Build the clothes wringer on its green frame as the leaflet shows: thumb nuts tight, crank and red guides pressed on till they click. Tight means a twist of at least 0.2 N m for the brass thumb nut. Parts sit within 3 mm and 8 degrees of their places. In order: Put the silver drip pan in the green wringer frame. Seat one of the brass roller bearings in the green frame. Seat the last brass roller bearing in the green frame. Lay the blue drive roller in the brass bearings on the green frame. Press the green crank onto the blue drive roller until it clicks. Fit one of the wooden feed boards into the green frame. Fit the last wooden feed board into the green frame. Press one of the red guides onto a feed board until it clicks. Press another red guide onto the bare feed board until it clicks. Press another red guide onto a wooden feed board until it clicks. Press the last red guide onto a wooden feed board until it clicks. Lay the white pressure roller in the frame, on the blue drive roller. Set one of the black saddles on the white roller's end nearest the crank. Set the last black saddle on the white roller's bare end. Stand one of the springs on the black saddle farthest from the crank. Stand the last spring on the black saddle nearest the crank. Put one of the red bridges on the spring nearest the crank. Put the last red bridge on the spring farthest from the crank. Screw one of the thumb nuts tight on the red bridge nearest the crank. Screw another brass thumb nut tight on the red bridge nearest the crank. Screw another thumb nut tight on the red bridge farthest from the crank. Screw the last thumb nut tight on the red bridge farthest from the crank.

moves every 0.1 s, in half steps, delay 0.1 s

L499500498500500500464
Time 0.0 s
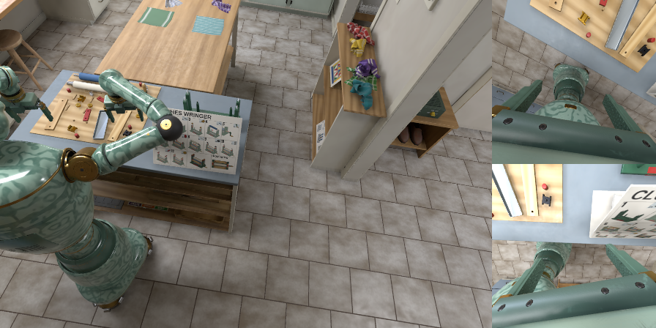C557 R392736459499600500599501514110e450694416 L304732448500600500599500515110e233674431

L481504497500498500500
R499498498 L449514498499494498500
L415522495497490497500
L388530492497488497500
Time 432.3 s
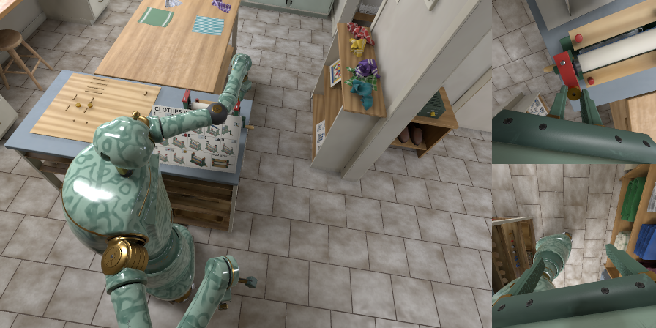C557 R503737293500600501513501401110e463704235 L515754520499600499424500565023e489713454

hold
L500498500
hold
hold
hold
L500500500500500500500
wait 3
L500498500500456500516
L500498500500412500500
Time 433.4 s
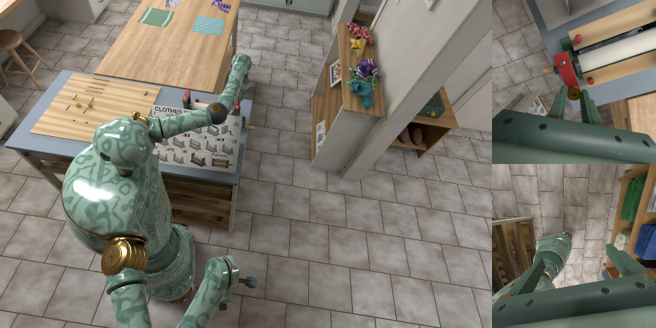C557 R503737293500600501513501401110e463704235 L515754520499600499424500565023e489713455

L500498500500394500500
L499498498500394500500
L499498498500394500500
L500500500501394502500
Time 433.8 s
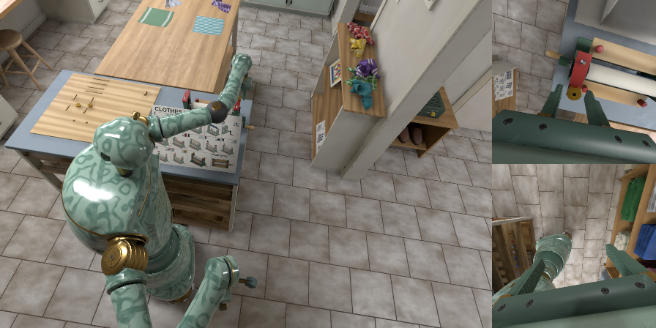C557 R503737293500600501513501401110e463704235 L515754520500600499400500501039e489710454

L498500501501394502500
L498498501500394500500
L498498501500394500500
L498500501500394500500
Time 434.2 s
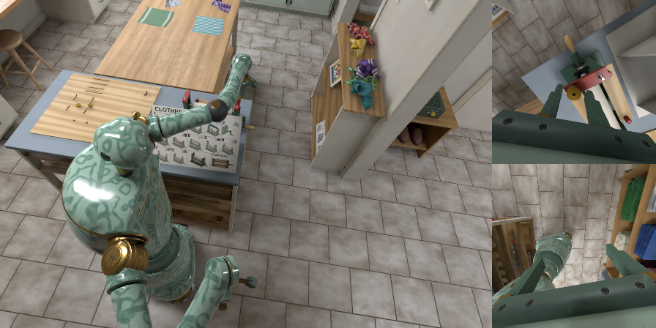C557 R503737293500600501513501401110e463704235 L515754520500600499429499430039e489707454

L500500500500392500500
L500500500500392500500
L500500500498394501500
L500498500500394500500
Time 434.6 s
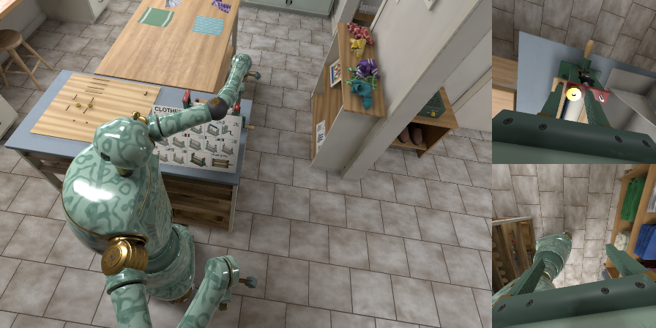C557 R503737293500600501513501401110e463704235 L516754520500600499509499400039e489704454

L498498501501394502500
L499500498501394502500
L500500500500394500500
L500498500500394500500e496482500
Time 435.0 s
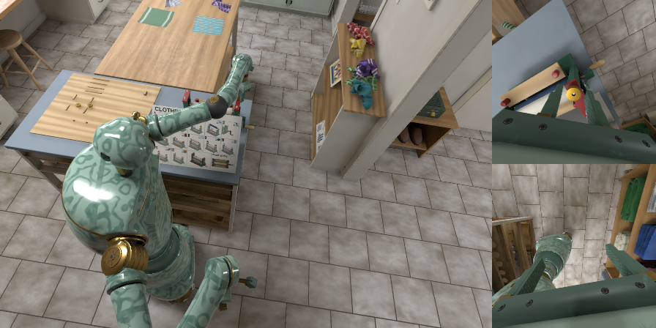C557 R503737293500600501513501401110e463704235 L516754520499600500570500429039e489703454

L498498501500394500500
L498500501500394500500
L500500500500394500500
L500500500500394500500
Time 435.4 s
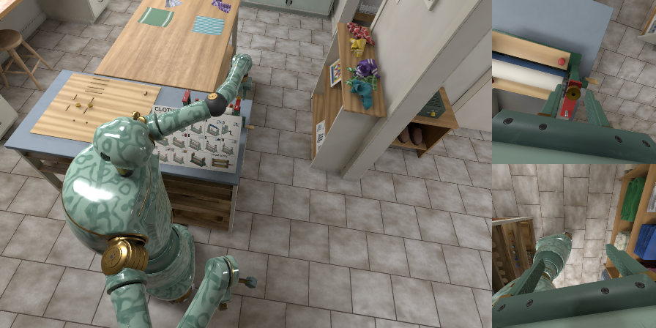C557 R503737293500600501513501401110e463704235 L516754520500600499600500499039e488700454

L500498500500394500500
L500498500500400500500
L500498500500436500500
hold
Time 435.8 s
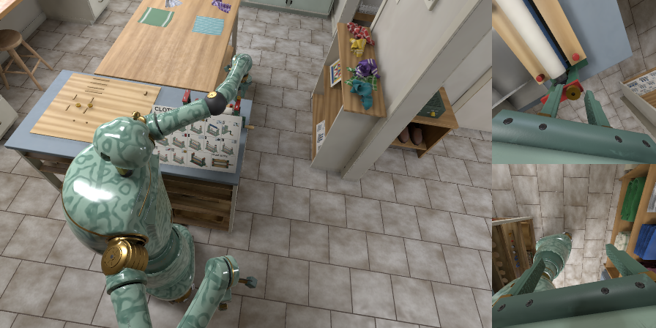C557 R503737293500600501513501401110e463704235 L516754520500600499568501573039e488699454

hold
L497500499500500500500
hold
hold
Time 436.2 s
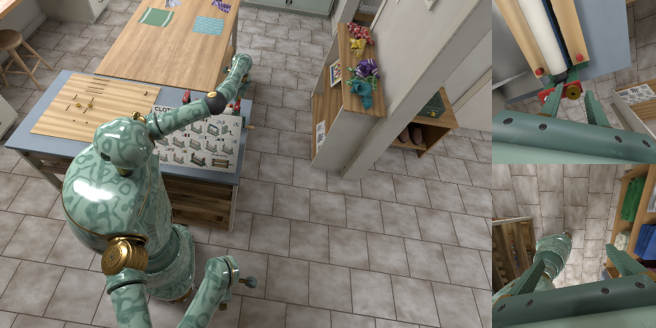C557 R503737293500600501513501401110e463704235 L516754520500600499565501576039e488698454

L500498500500508500460
L500498500500544500500
L500500500500584500500
L499500498500602500500
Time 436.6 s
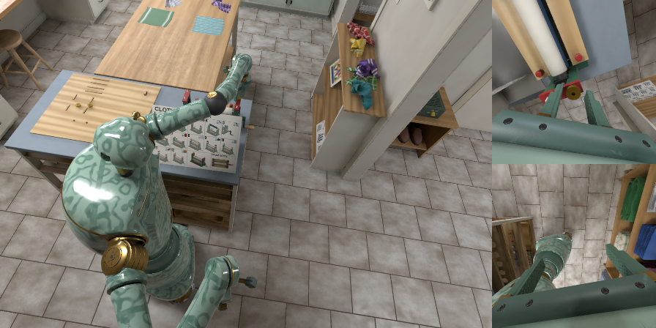C557 R503737293500600501513501401110e463704235 L516754520500600499580501560039e488699454

L498498501500606500500
L498498501499606498500
L501500502499606498500
L500500500499608498500
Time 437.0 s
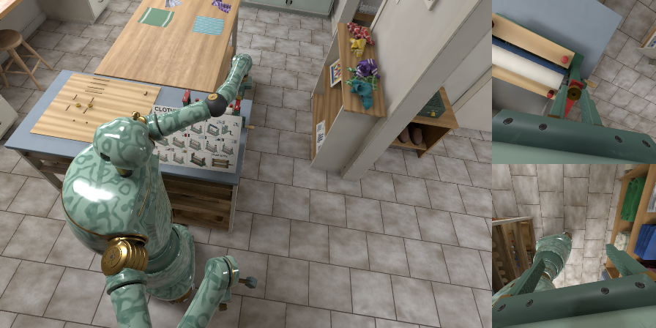C557 R503737293500600501513501401110e463704235 L515754520499600499600501496023e488701454

L502500499499608498500
L502498499499606498500
L501498502499606498500
L501498502499608498500
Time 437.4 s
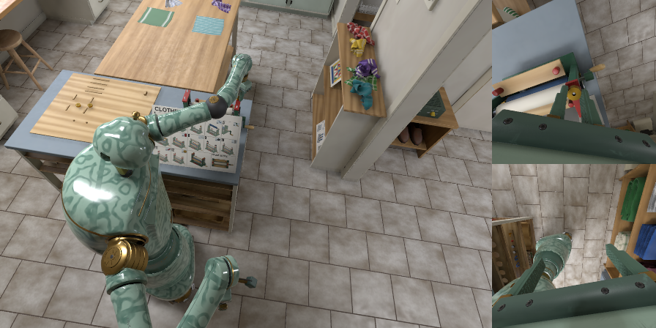C557 R503737293500600501513501401110e463704235 L515754520499600499568500427022e489704454

L500498500501608497500
L500498500501606497500
L502498499499606498500
L500498500500606500500
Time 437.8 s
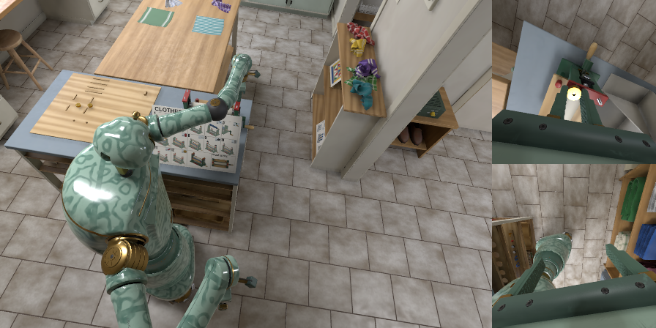C557 R503737294500600501513501401110e463704235 L515755520499600499486499401022e489707454

L500498500500608500500
L500498500499608498500
L500498500499606498500
L500498500502606499500
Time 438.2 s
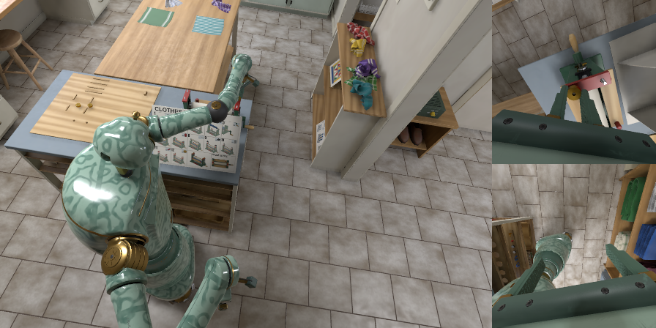C557 R503737293500600501513501401110e463704235 L515755520499600499426499433022e489710454

L499496498502606499500
L499496498502608499500
L499496498500608500500
L499496498500606500500
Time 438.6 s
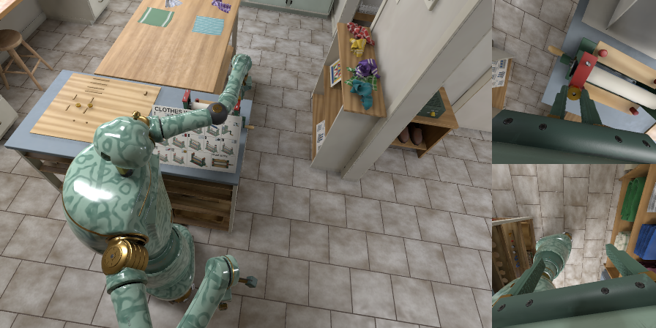C557 R503737294500600501513501401110e463704235 L515755520499600499401499515022e489715455

L500496500499600498500
L500496500500564500500
hold
hold
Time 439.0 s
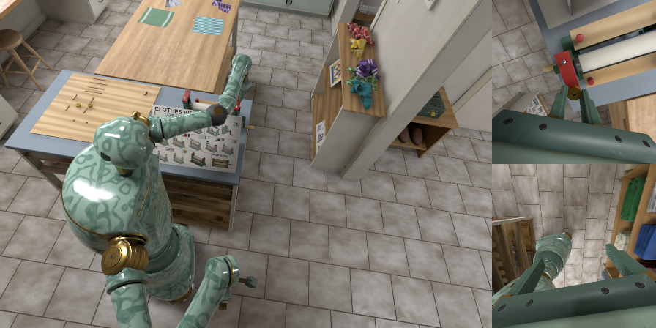C557 R503737294500600501513501401110e463704235 L515755520499600499424500565022e489717456

hold
L500498500500500500500
hold
hold
hold
L500500500500500500500
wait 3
L500498500500454500517
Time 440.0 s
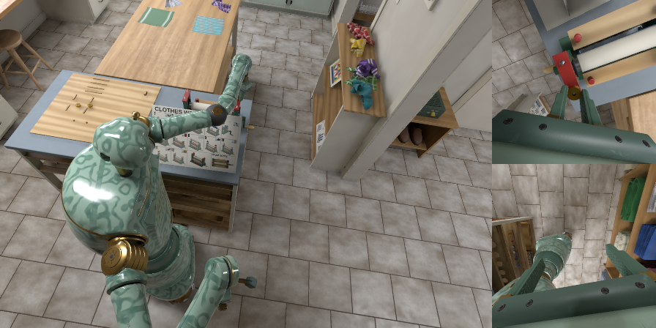C557 R503737293500600501513501401110e463704235 L515755520499600499426500567022e489717456

L500496500500410500500
L500496500500394500500
L499498498500394500500
L499500498500394500500
